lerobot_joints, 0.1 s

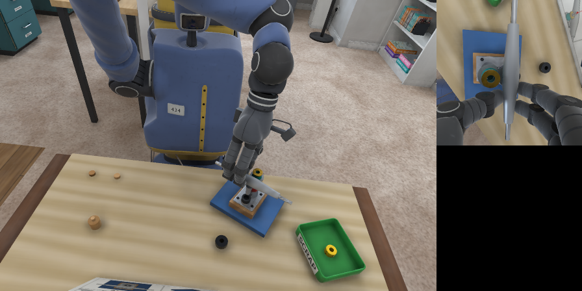R joints 151 3 -109 105 -67 45 -136, 577 154 132, 21 -10 -97, 80 -55 23, 14, tips 0 -18 175, 15 19 177, -15 17 177. Torso joints 226. Camera 1000 58 625, -72 6 -69, 0 100 8
{"j1.pos": 151.4, "j2.pos": 2.5, "j3.pos": -108.8, "j4.pos": 105.2, "j5.pos": -67.5, "j6.pos": 44.5, "j7.pos": -135.7, "grip.pos": 9, "thumb_x.pos": 0.0, "thumb_y.pos": -18.4, "thumb_z.pos": 175.1, "index_x.pos": 15.2, "index_y.pos": 19.3, "index_z.pos": 177.3, "middle_x.pos": -15.2, "middle_y.pos": 17.4, "middle_z.pos": 176.9, "t1.pos": 225.7}

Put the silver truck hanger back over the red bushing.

{"j1.pos": 151.0, "j2.pos": 2.6, "j3.pos": -108.7, "j4.pos": 105.7, "j5.pos": -67.2, "j6.pos": 44.0, "j7.pos": -135.1, "grip.pos": 0, "thumb_x.pos": 0.0, "thumb_y.pos": 8.2, "thumb_z.pos": 161.4, "index_x.pos": 15.2, "index_y.pos": -2.7, "index_z.pos": 167.3, "middle_x.pos": -15.2, "middle_y.pos": -2.5, "middle_z.pos": 168.2, "t1.pos": 225.7}
